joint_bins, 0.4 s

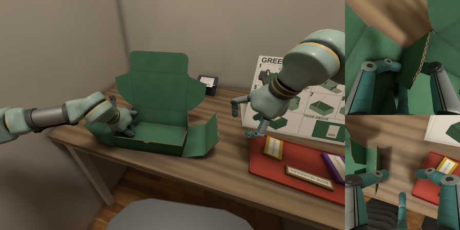R joints 121 45 -106 116 -107 85 -17, 493 -171 941, 32 15 -94, -41 -87 -28, 62, tips 0 -39 141, 34 20 141, -34 19 141. L joints 84 59 -87 122 -149 83 11, 551 258 815, 59 -9 -80, 66 -53 54, 0, tips 0 8 131, 10 -5 133, -5 -1 131. Torso joints 202. Base. Head 8 38. Camera 109 12 1250, 77 11 -62, 14 -99 0

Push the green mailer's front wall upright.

102 126 125 132 115 96 98 111 128 128 128 128 128 128 128 128 128 128 128 128 128 128 128 128 1 128 128 128 128 128 128 128 128 128 128 128 128 128 128 128
